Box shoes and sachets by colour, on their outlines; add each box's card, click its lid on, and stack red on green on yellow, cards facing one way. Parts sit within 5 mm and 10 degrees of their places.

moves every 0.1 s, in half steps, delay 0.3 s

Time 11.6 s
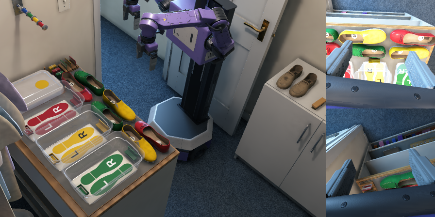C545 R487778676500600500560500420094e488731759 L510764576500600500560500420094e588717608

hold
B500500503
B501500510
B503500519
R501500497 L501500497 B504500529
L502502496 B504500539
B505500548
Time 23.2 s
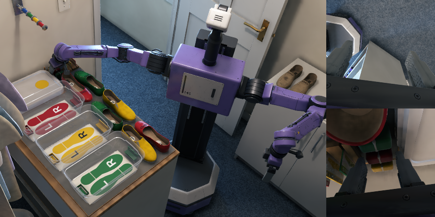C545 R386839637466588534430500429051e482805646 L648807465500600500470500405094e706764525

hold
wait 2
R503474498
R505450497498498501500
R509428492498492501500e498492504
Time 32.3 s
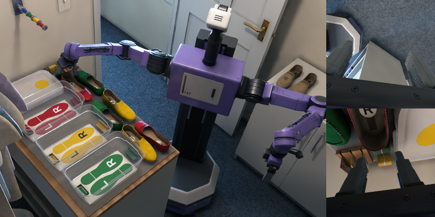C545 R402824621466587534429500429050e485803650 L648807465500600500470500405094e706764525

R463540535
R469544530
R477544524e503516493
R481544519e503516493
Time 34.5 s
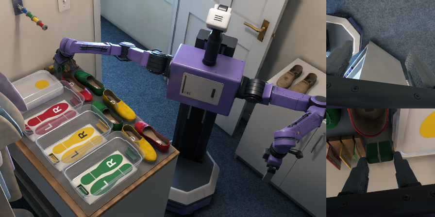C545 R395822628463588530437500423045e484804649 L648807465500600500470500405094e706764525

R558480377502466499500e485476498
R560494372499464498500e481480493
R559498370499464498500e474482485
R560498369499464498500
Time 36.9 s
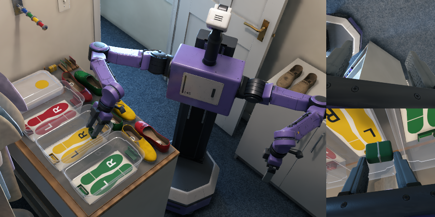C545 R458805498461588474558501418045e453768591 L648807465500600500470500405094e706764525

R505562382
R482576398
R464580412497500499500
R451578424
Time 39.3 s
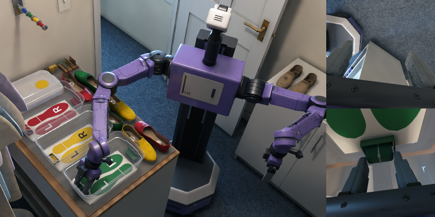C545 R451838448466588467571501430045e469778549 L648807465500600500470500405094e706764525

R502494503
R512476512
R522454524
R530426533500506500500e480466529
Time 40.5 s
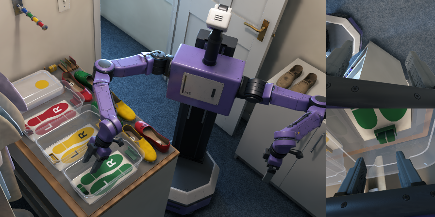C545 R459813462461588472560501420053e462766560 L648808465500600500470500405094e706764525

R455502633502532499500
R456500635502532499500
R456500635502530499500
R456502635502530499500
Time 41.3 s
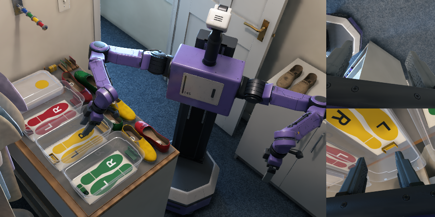C545 R446808509454588487527500404050e453770597 L648807465500600500470500405094e706764525

R456502635500530500500e535552603
R456502635501530502500e542548596
R456502635503532501500
R458502634503532501500
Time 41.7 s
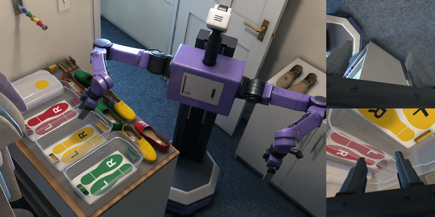C545 R439809532453588496509500400050e456779616 L648807465500600500470500405094e706764525

R458502634502532499500
R457502637502530499500e564524581
R457502637502530499500e565524571
R454504636501530502500e566514565
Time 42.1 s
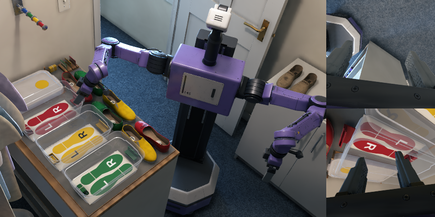C545 R431809556452588504491500400050e464788633 L648807465500600500470500405094e706764525

R450508632501532502500e561514554
R442514627501532502500
R436520621502530499500
R430528616502530499500
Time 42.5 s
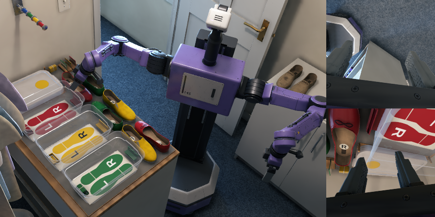C545 R424809580454588513473500404050e475793646 L648807465500600500470500405094e706764525

R425534612500530500500e516536499
R422538606501530502500e506538491
R421540605501530502500e498534485
R420540603501530502500e491524482
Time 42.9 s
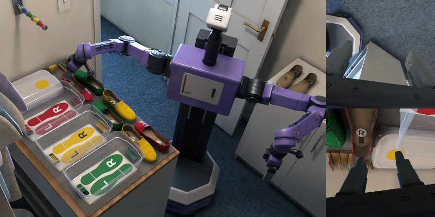C545 R413813601458588521456500410050e483797651 L648807465500600500470500405094e706764525

R422538602501528502500
R431532587501524502500
R446524568501520502500
R467514541
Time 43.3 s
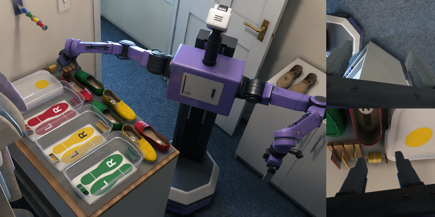C545 R399820620462588529440500420050e483803649 L648807465500600500470500405094e706764525

hold
hold
hold
R500500500
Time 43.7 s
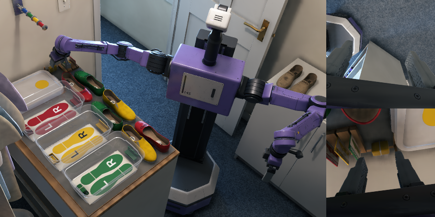C545 R389825634466588533430500429050e481802647 L648807465500600500470500405094e706764525

R498504501
R488514512
R478526525
R470538532e495508491
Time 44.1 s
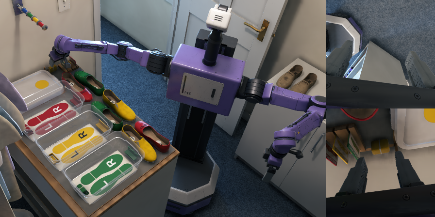C545 R388825634466588534430500429050e481802647 L648807465500600500470500405094e706764525

R470546535e495510491
R473548528e496508493
R477546524e497506495
R481542519e497504495
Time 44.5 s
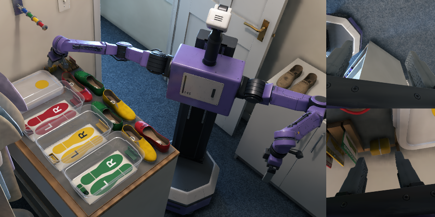C545 R384830638466588534430500429050e480803646 L648807465500600500470500405094e706764525

R484538517e497504495
R490526511
R496512505500498500492
hold
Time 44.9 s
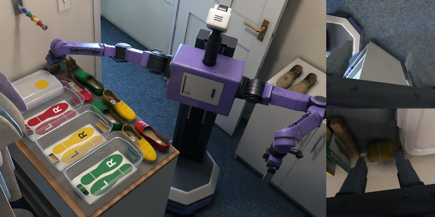C545 R380838643466588534430500429050e479804645 L648807465500600500470500405094e706764525

R502498499500500500500
hold
hold
hold
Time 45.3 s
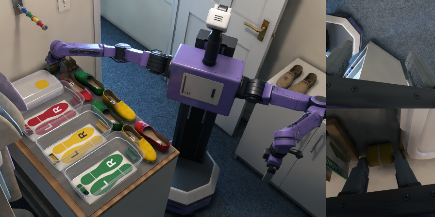C545 R379840644466588533430500428045e479804644 L648807465500600500470500405094e706764525

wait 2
R501476497
R502450496500498500500
R508424490500492500500
R516412483500486500500e500492504
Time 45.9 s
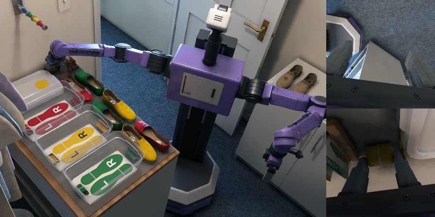C545 R379840643466588534430500429045e479804644 L648807465500600500470500405094e706764525

R527400472500476500500e507496507
R535396457500468500500e508496509
R543404436500460500500e509494511
R546422415500458500500e504494507
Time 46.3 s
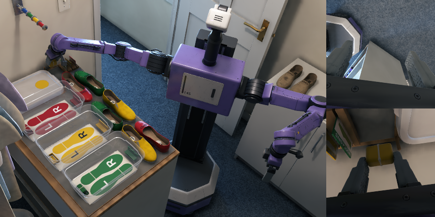C545 R381827641464588531434500425045e479802645 L648807465500600500470500405094e706764525

R547450394502458499500e502496503
R546474380502458499500e500498500
R544490372501458497500e496498498
R544496370499458498500e491496494
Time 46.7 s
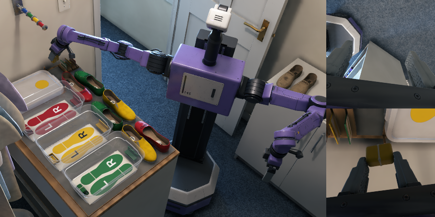C545 R389810629457587522454500411045e480801647 L648807465500600500470500405094e706764525

R544498370499458498500e487496490
R546498369499458498500e482494485
R545498367499458498500
R545498367499458498500
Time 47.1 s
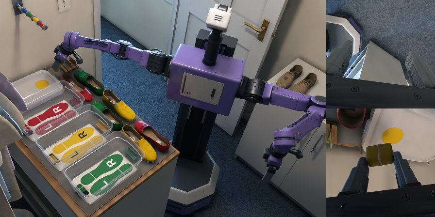C545 R397808607453587511478501402045e480801647 L648807465500600500470500405094e706764525

R546498369499458498500
R546498369499458498500
R546496369499458498500e461484463
R546498369499458498500
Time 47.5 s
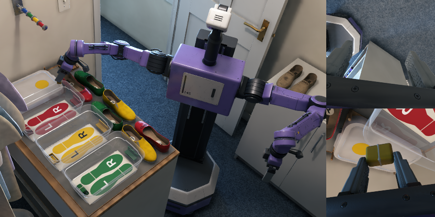C545 R404807583452588499504501400045e476799644 L648807465500600500470500405094e706764525

R549496369497458499500
R549496369498456501500
R547496370498456501500
R547496370500458500500
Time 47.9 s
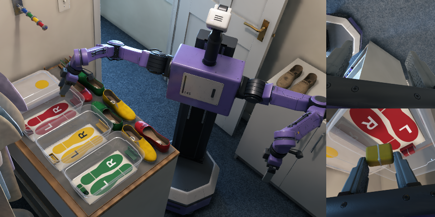C545 R413807560454588487529501404045e469795638 L648807465500600500470500405094e706764525

R547498370499458498500
R547502370499460498500
R538512371497464499500
R528524373498472501500
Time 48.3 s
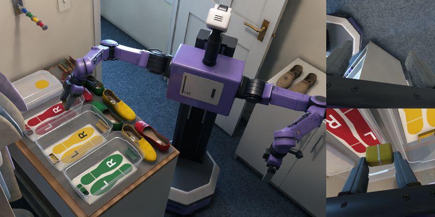C545 R421806537459588475553501415045e462789628 L648807465500600500470500405094e706764525

R509546382498482501500
R491564393
R471576410
R457578423
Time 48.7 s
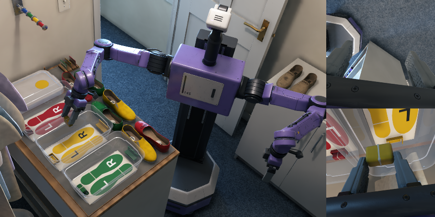C545 R427809514465588468569501428045e456780615 L648807465500600500470500405094e706764525

R449576433
R443570438
R447562448
R455552457
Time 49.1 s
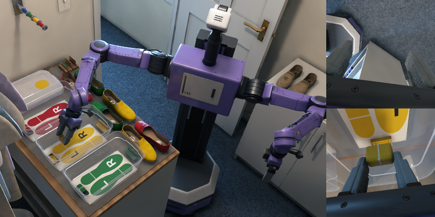C545 R423822498466588467571501429045e453772601 L648807465500600500470500405094e706764525

R470532474
hold
hold
R498500501
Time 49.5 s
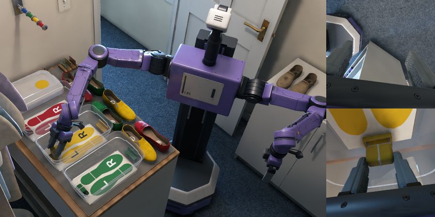C545 R414833489466588467571500429045e453770588 L648807465500600500470500405094e706764525

hold
hold
R493504497
R490508495
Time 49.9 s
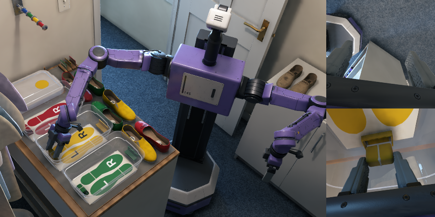C545 R413834488466588466571500429045e453770586 L648807465500600500470500405094e706764525

R491516494
R495526496
R500530500
R501526502
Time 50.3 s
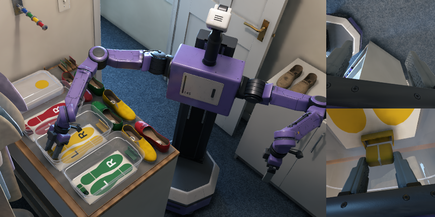C545 R412835487466588466571500429045e454770586 L648807465500600500470500405094e706764525

R504516502
hold
hold
R500502500
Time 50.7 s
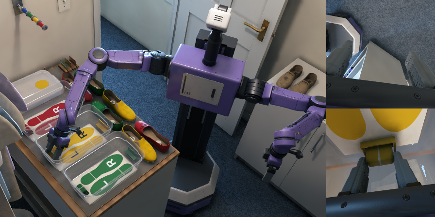C545 R412839487466588466571500429045e454771584 L648807465500600500470500405094e706764525

hold
R498502501500498500508
hold
R498500501
R499498498
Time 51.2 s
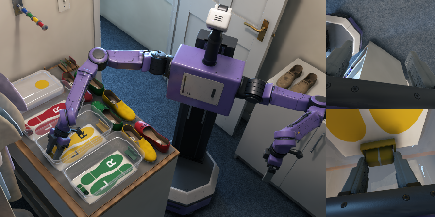C545 R412840487466588466571500429045e454771584 L648807465500600500470500405094e706764525

R503492501
R511474510
R519454519
R525438525500494500500
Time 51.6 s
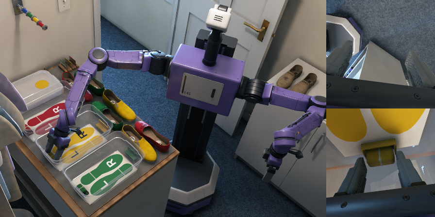C545 R412840487466588466571500430053e454771584 L648807465500600500470500405094e706764525

R527434525502484499500
R528440523503472498500
R525448518503462498500
R522454517502456496500
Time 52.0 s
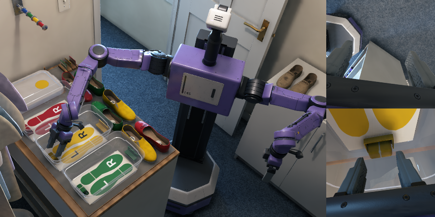C545 R415832491467588465573500431053e453770589 L648807465500600500470500405094e706764525

R522456517502454496500
R523456521503454498500
R525460525503454498500
R523464530503454498500
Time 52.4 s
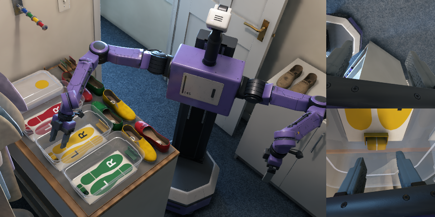C545 R420822494477589460587500450053e453771597 L648807465500600500470500405094e706764525

R524466535503454498460
R524472539504454500460
R523476542504454500477
R523484545504456500500
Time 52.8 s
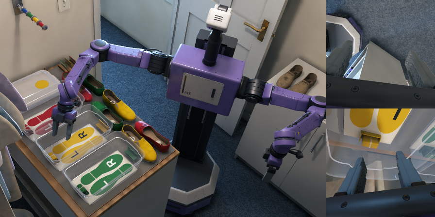C545 R424815499490589457597500477051e453772602 L648807465500600500470500405094e706764525

R520490549504456500500
R520494551504454500500
R520498551504454500500
R518500552504454500500
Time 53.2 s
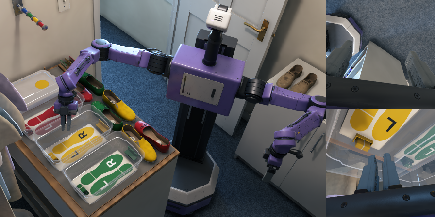C545 R428811506502590457600500505013e454775608 L648807465500600500470500405094e706764525

R518502552503456501500
R518502552503454501500
R518502552503454501500
R516502553504454500500
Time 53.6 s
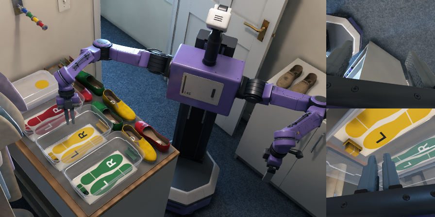C545 R432811516513591462594500533013e455778612 L648807465500600500470500405094e706764525

R516502553506454501500
R517502555504454502500
R517502555504454502500
R517502555503456501500e507508519
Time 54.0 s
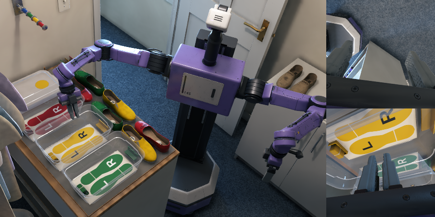C545 R435811525523592468581500558013e456781616 L648807465500600500470500405094e706764525

R516502553503456501500e506502517
R515502554504454502500
R515502554502454503500
R514500550502456503500
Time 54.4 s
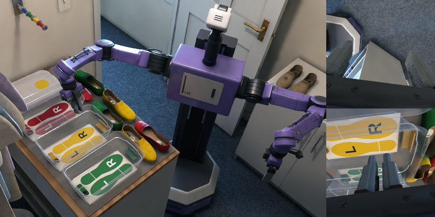C545 R438811535529593477562500579013e457783620 L648807465500600500470500405094e706764525

R513500544501462502500
R508500528503476501500
R504502514
hold
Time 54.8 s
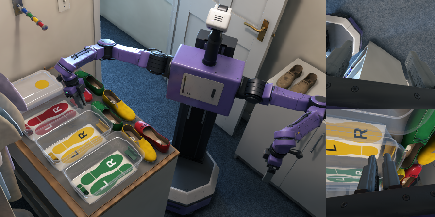C545 R440811545532594487538500593013e459785623 L648807465500600500470500405094e706764525

R500500500500498500500
hold
R500500500500500500500
R500500500 B500500499
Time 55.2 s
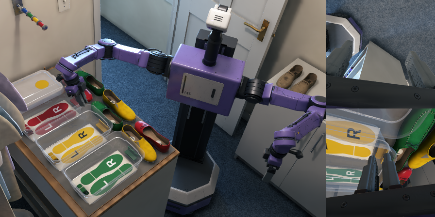C545 R441812547533594490531499595013e459785624 L648807465500600500470500405094e706764525

B500500492
B500500479
R499500503 B500500463
L496498500 B500500449
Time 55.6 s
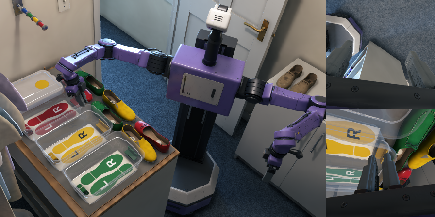C545 R441812548533594490531500595013e459785624 L648807465500600500470500405094e706764525

R498502504 B500500438
R498500504 B500500432
B500500429
L500500500 B500500429
